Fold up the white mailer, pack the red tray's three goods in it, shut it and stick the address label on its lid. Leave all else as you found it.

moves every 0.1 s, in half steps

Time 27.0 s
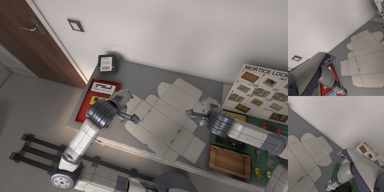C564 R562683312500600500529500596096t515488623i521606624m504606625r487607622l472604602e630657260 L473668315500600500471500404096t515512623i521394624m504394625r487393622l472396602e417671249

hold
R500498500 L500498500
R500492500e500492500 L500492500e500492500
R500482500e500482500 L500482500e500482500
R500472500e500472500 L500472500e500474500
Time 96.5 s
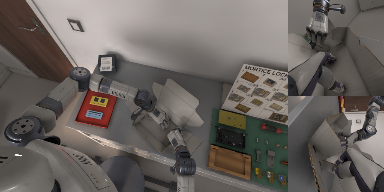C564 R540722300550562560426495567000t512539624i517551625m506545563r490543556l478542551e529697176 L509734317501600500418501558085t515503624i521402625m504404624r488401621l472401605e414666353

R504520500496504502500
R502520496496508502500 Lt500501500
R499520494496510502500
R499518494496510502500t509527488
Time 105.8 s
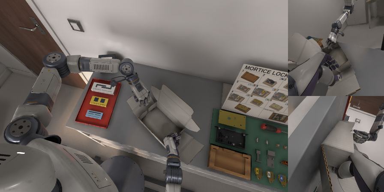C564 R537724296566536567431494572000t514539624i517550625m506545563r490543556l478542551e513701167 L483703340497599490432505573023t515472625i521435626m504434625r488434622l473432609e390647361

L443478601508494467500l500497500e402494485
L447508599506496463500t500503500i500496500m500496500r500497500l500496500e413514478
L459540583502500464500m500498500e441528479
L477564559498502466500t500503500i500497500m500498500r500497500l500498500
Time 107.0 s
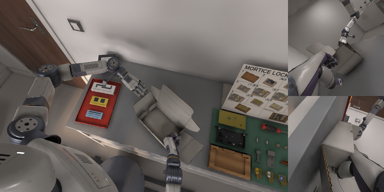C564 R537724296566536566431494572000t514539624i517550625m506545563r490543556l478542551e513701167 L486709351548585478446548569048t515484625i521422626m504421625r488421621l473419610e378661355

L551490450498500496500i500498500m500498500e527510503
L549502450l500498500e528512501
L545512455m501498500
L540522459
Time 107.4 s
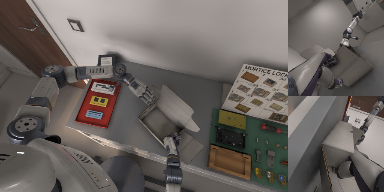C564 R537724296566536567431494572000t514539624i517550625m506545563r490543556l478542551e513701167 L496708340549584477447550569051t515487625i521421625m504419625r488420622l473417610e384663355

L534534464
L529538470502500504500i500498500m500501500
L523540475509498509500i500497500
L518538482518494514500i500496500
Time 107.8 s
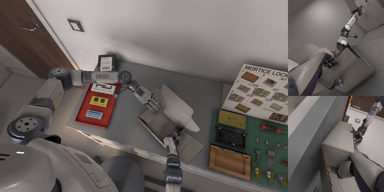C564 R537724296566536567431494572000t514539624i517550625m506545563r490543556l478542551e513701167 L501715333547586479446547570051t515487625i521421625m505419626r488420622l473417609e390667354

L509536489526490517500e518458520
L504532498534490516500e519446524
L501532506536490512500
L501532510535490508500i500502500l500501500
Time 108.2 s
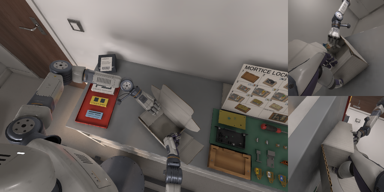C564 R537724296566536566431494572000t514539624i517550625m506545563r490543556l478542551e513701167 L502723333538592503437524573053t515487625i521417625m505419626r488420622l473417609e394658358

L499530512535490504500
L500530514536492498500t501498500i500501500r500504500l499505500
L503532512534498494500t501492499i500504500m500502499
L507530511530500495500
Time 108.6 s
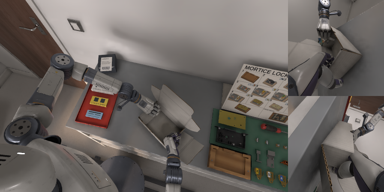C564 R538724296566536566431494572000t514539624i517550625m506545563r490543556l478542551e513701167 L502729336539588528433506574050t515484624i521417625m505420625r488423622l472421610e398651360

L505520509520500498500t500494499i500505500m500503500r500502500l500502500
Lt500496500i500505500m500503500r500503500l500502500
L503502506t500495500i500506500m500503500l500502500
Lt500494500i500507500m500504500r500503500l500503500
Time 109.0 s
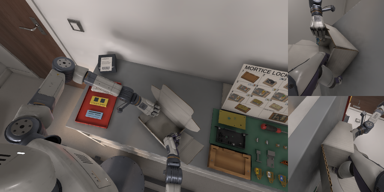C564 R537724296566536567431494572000t514539624i517550625m506545563r490543556l478542551e513701167 L502731337540585535433500574040t516477624i521421625m505423625r488426622l472423609e397655359

Lt500493499i500507500m500504500r500503500l500503500
Lt500493498i500508499m500505499r500504500l500504500
Lt500492498i500509499m500506499r500504500l500504500
Lt500493498i500509498r500503500l500504500
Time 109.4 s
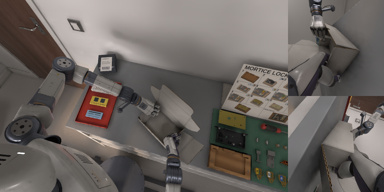C564 R537724296566536567431494572000t514539624i517550625m506545563r490543556l478542551e513701167 L502731337540585535433500574026t516468622i521425625m505428624r488430622l472428609e397655359

Lt501494499i499509499m500505500r500502500
Lt501493499i499509499m500505500r500502500l500502500
Lt501491498i499509498r500502500l500502500
L502500504t501489497i500511498m500506499r500503500l500503500
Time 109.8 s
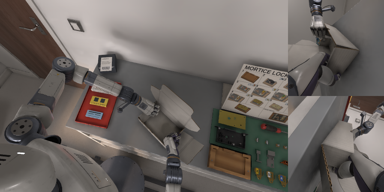C564 R537724296566536567430494572000t514539624i517550625m506545563r490543556l478542551e513701167 L502731337540585535433500574022t516466622i521428625m505431625r488433622l472431609e397655359

Lt501488496i500512498m500507498r500503500
Lt501487496l500502500
L503500506t501485495i499513497m500507498r500503499
R502520498503500494500 L503498506t501483494i499513497m500508498r500504499l500501500
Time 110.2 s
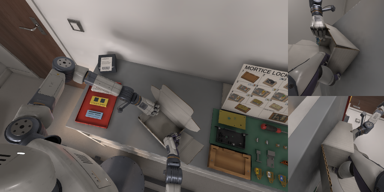C564 R537724296566536567431494572000t514539624i517550625m506545563r490543556l478542551e513701167 L503730337540585535433500575020t516466623i521429625m505431625r488435622l472434610e398655359

R502520498496502500500 L502496504t501483494i499514497l500501500
R502518496489504507500 L500496504t501482493i500515496m500509497l500501500
R504514496487504512500 L500496504t502480492i500515496l500502500
R506510497485504514500 L502496502t502479491i500514496m500508497r500504499
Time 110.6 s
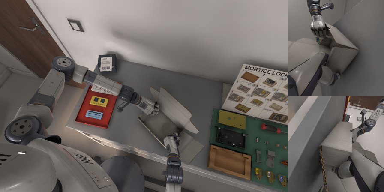C564 R537725295564546562433495574000t514540624i517550625m506545563r490543556l478542551e513702168 L503729338540585535433500574014t516463622i521433625m504435624r487436622l473435609e397654359

R504508500484504516500e496508517 L502496502
R504508500484504516500e496510519 L502496500t502479491i499512497m500508498r500504499l500501500
R502510498489504509500e499504512 Lt503478491i499512497
R502510498494502505500e500502504 Lt503477490i499512496m500508498r501504499l500501500
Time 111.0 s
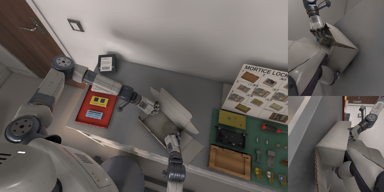C564 R538725295561556556435495576000t514539624i517551625m506545563r490543556l478542551e513703170 L503729338540585535433500574009t515461622i521437625m504437624r487438621l473436609e397653360

Lt503476489i499513496m500508497r501504499l500502500
Lt503476488m500508497r501504499l500503500
Lt503477489i500511497m500508498r500505499
Lt504476488m500508497l500503499
L502502500500500498500t504475488i500511496m500508497
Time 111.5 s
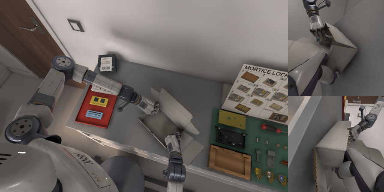C564 R538725295561556556435495576000t514539624i517550625m506545563r490543556l478542551e513703170 L502729338539585535433500574004t515459621i521440624m504440624r488439621l473438610e397653360

L502506498505500493500i499511496m500509497r501505498
L502512498511500487500
L500514496512498484500l500501500
Rt504525489i505474487 L500514498514498484500t504474487
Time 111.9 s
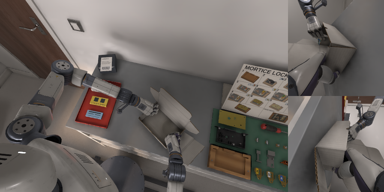C564 R538725295561556556435495576000t514540624i517550625m506545563r490543556l478542551e513703170 L502731338545579540433500574004t515459622i520440624m503440625r488440621l473439609e393660357

Rt501507498i501492497 L500514498514500484500
Rt500499500i500501500 L500516498512500484500
Rt501497500i500503500
Rt501495500i500506500m500500501 Li500513495m501508496r500503499l500502500
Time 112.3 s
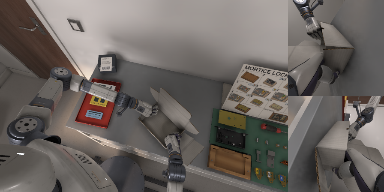C564 R538725294561556556435495576000t513537624i517553626m506545563r490543556l478542551e513703170 L503731337551573545433501574004t516460622i521441624m503441625r488440621l473440609e389667354

Rt502493500i499509499m500500502r500499502l500499501
Rt501495500i499507500m500499507r500498506l500498505
Rt501500500i499503500m500499504r500499504l500499504
R498494500t500499500i499503500m500498505r500497504l501499506 L498516502506500495500l501502499
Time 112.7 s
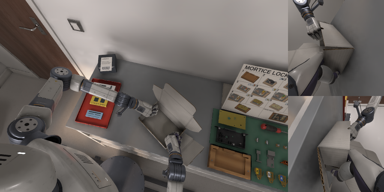C564 R538726294561557555435495576005t515532624i516561625m506544568r490541560l478540554e513703171 L503731337551573545433501574004t516460622i522441624m504441625r488440621l472440609e389667354

R491468495m500499504r500498504
R484440488498500500500t500496500i499504500l501499504
R486432483496500504500t500497500i500503500m500500502l500500502
R496438480493500511500t500496500i500505500m500501502r500500502 Ll500501500
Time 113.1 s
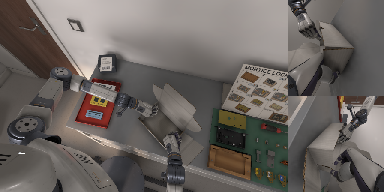C564 R535715292560558555435495576009t515529624i515564625m507543572r490539564l479539559e513703169 L503731337551573546433501574004t516460622i522441624m504441625r488440621l473441609e389667354

R511448473484498522500r500501501e551476502
R522460467476498533500t500495500i499505500r500501501e569464504
R532466464470498538500i500503500e579454507
R534468464468498540500t501495500i500505500r500500501
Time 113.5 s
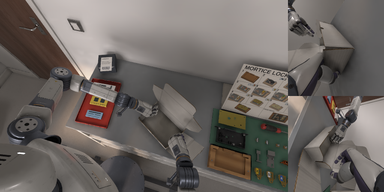C564 R538706284545577545435494576017t515524624i515569625m507543574r490540566l478539560e527695170 L503731337551573546433501574004t516460622i522441624m504441625r488440621l473440609e389667354

R534470464471496542500t500497500i500503500
R534470466471496542500t500495500i500505500
R536470466470498540500
R534472466470498540500t500495500i500505500
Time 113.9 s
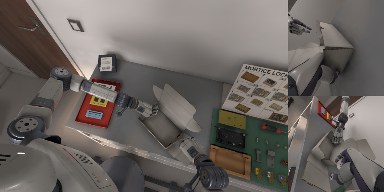C564 R544700275518595526436491576025t515519624i515575625m507543574r490540566l478539560e540685172 L503731337551573546433501574004t516460622i522441624m504441625r488440621l473440609e389667354

R534472464471498542500
R531476468472498537500
R520486482482498522500
hold
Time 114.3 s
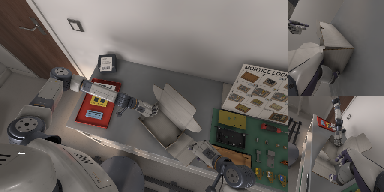C564 R549696268493599509437489577029t515516624i515578625m507543574r490540566l478539560e547680176 L503731337551573546433501574004t516460622i522441624m504441625r488440621l473440609e389667354

hold
hold
hold
hold
R500500502
